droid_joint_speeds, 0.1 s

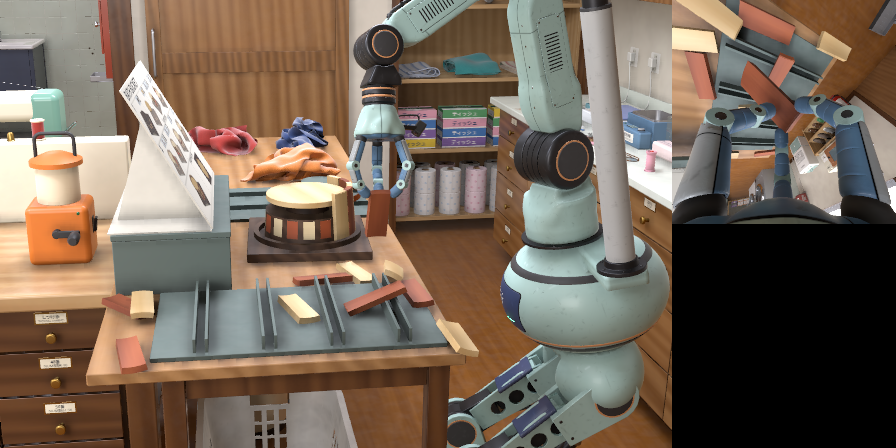R joints -24 -5 114 16 54 -76, 328 220 216, 0 32 -95, -1 95 32, 31, tips 0 -19 143, 24 9 145, -25 10 146. Torso joints 180. Base. Camera 464 1737 633, -4 -95 -30, -100 4 0

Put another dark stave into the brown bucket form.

[0.80, -0.24, 0.06, 0.43, 0.29, -0.78, 0.88, 0.000, 0.000, 0.000, 0.000, 0.000, 0.000, 0.000, 0.000, 0.000, 0.000, 0.000, 0.000, 0.00]
